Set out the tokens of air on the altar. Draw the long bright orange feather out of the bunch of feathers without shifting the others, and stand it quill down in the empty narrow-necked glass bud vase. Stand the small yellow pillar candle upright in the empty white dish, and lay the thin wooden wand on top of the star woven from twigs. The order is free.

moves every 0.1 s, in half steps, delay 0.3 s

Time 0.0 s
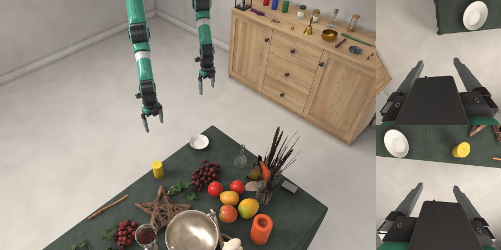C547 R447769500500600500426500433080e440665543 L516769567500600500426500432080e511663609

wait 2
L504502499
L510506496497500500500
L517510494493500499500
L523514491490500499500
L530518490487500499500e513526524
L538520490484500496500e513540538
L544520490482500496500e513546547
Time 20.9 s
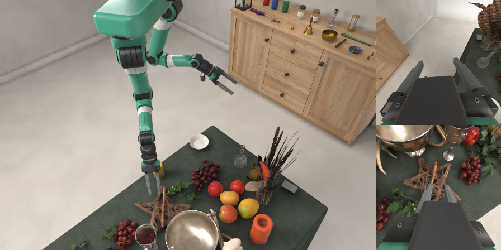C547 R451793423509579440401500485030e437727518 L552758559579554473468500405080e445726596

B477558499
B477558500
B478554500
B481547499
B485537499
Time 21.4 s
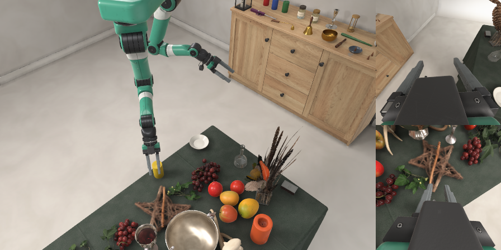C547 R449794453509579440401500486030e436727547 L551758588579554473467500405080e444726624

B491524500
hold
hold
hold
hold
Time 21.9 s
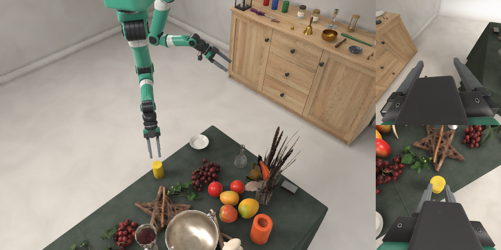C547 R448794471509579440401500486030e435727566 L550758607579554472467500406080e443726643

hold
hold
R500500500500500500540
R500500500500500500540
R500500500500500500540
R500500500500500500532
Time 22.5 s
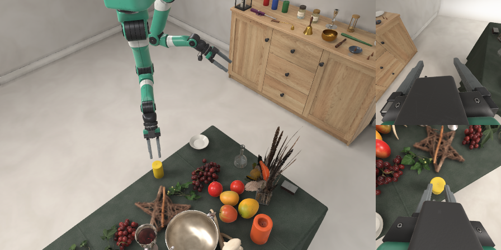C547 R448794470509579440401500486030e435727565 L550758606579554472467500405080e443726642

hold
hold
R500504500
R500524497
R500550492
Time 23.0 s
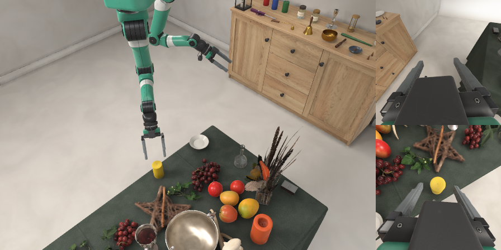C547 R448794470509579440401500486080e435727565 L550758606579554472467500405080e443726642

R503574483
R504584476
R504574473
R503556472
R501532482
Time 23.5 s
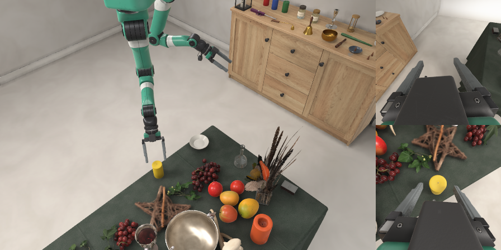C547 R448803468509579440401500486080e436729559 L550758606579554472467500405080e443726642

hold
hold
hold
hold
R500500500501500501465
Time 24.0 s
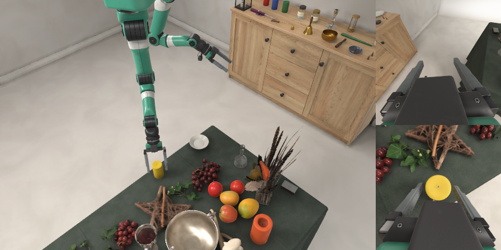C547 R449813464509579440401500486080e437730552 L550758606579554472467500405080e443726642

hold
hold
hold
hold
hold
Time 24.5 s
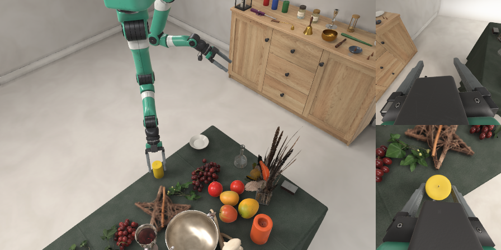C547 R449813464508580440401500486051e437730551 L550758606579554472467500405080e443726642

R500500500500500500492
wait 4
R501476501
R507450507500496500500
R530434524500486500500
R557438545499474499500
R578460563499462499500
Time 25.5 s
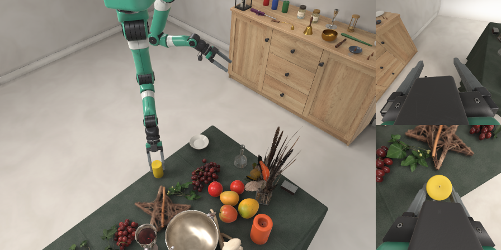C547 R449809464509580440401500485052e436730554 L550758606579554472467500405080e443726642

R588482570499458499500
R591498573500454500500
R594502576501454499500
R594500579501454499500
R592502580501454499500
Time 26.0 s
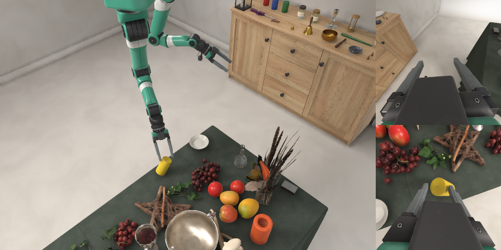C547 R465801477523580444408499460053e428727563 L550758606579554472467500405080e443726642

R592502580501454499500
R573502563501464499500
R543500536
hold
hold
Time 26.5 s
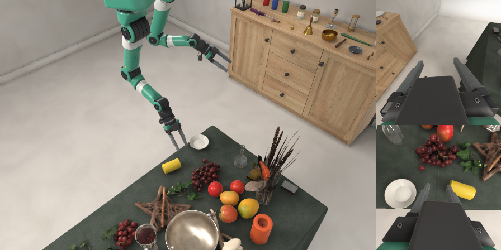C547 R484801494540580455427499432043e416726556 L550758606579554472467500405080e443726642

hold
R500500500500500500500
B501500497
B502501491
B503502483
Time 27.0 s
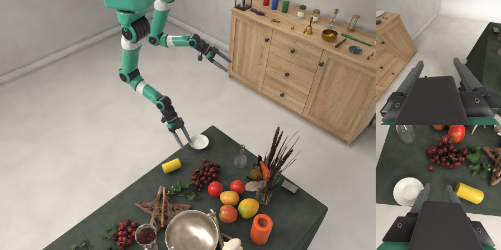C547 R486801495542580457429499430043e416726555 L550758606579554472467500405080e443726642

B504502476
B505502469
B507503462
B508504455
B509504448
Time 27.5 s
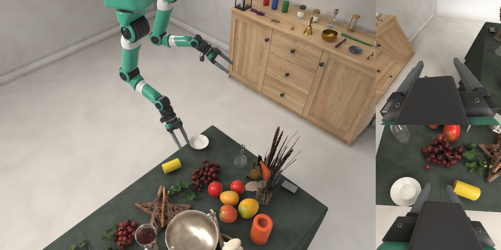C547 R482801493539580454424499435043e416726558 L553758599577554467461500408080e449726643

B510504443
B511505437
B512505432
B513506428
B514506424
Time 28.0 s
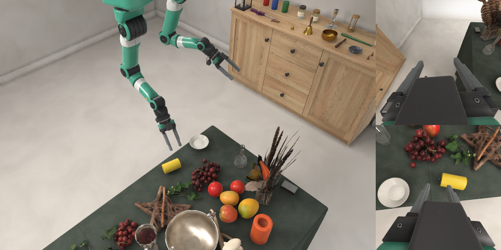C547 R469801490529580447413499450043e417726566 L559758581570554453444500417080e465726643

B515506420
B515506417
B515506415
B515506414
B516506413
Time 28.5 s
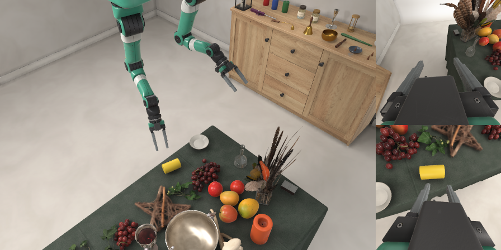C547 R450801490514580441403500476043e421726577 L562758552554554436424500436080e489726638

B516507412
B516507412
B516507413
B516506415
B515506417
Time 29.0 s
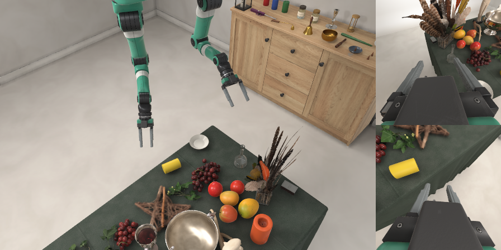C547 R429801496495580440400500508043e429726588 L555758520531554422407500463080e512726624

B514506420
B514506423
B513505427
B512505431
B511505436
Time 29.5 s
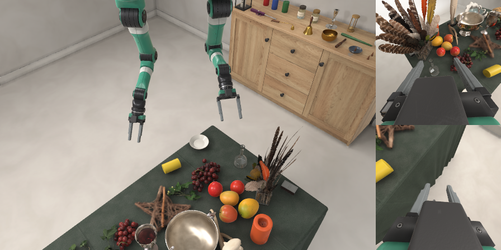C547 R412801507478580444407500537043e439726596 L539758493507554416400500491080e529726606

B511505441
B510504448
B508503454
B507503460
B506503467
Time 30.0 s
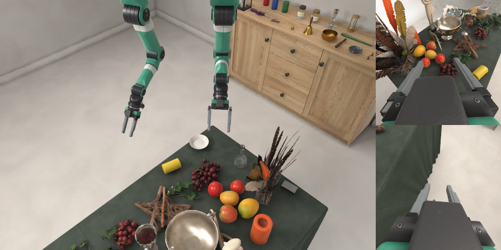C547 R402801519465580451418499557043e448726599 L523758476488554417401500514080e538726588

B504502475
B503502482
B502501489
hold
hold
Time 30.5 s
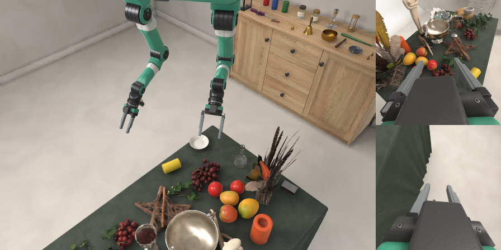C547 R398801525460580455425499566043e452726600 L513758470479554419403500525080e541726580

hold
hold
hold
L487518499503506497496
L472538497506514494500
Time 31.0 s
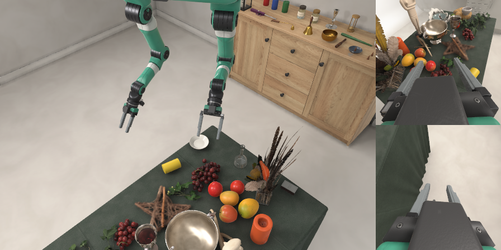C547 R398801526460580455425499566043e453726600 L512758470478554419403500526080e541726579

L452562495511524491500
L439576493514530489500
L431584496515536487500
L429582500515536487500
L429578506515538490500
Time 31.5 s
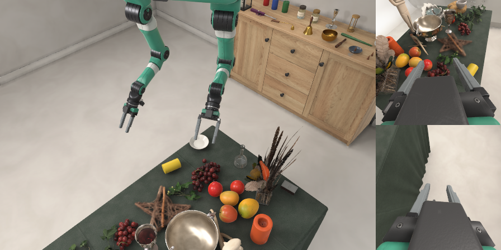C547 R398801526460580455425499566043e453726600 L505768469471560425407503538076e541728573

L429576509515538490500
L428572513514538491500
L428568516511538491500
L428562519511540491500
L429558520511540494500
